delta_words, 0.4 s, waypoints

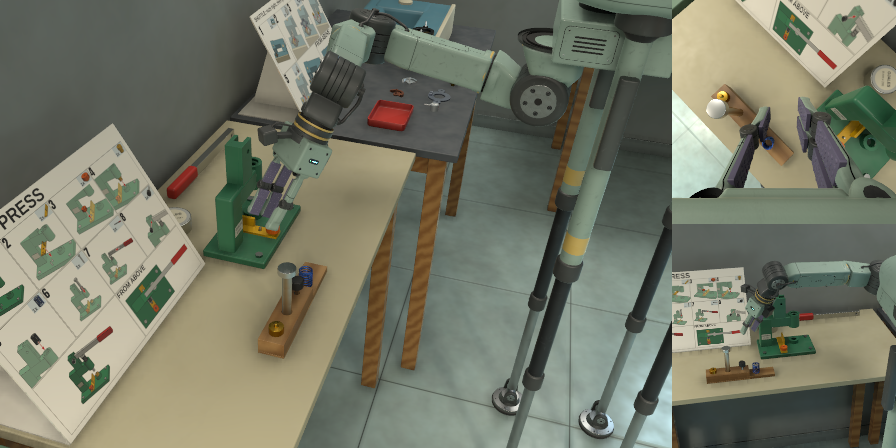R -85 627 937, -43 88 -23, -48 -1 88, 35. Base. Camera 788, 2 57 82, 100 -4 0

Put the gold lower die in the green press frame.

R left 16 down 7 near 141 ccw 26 tipright 1 B500500500
